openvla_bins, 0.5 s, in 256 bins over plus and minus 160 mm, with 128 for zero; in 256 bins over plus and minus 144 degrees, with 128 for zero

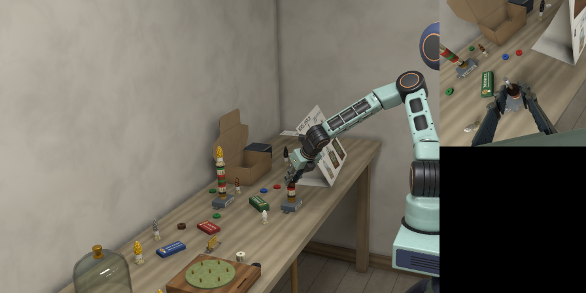R 286 129 2002, -22 58 78, 90 -20 40, 31. Base. Camera 891, -7 -95 -31

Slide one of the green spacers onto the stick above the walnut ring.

129 135 130 128 128 128 81 128 128 128
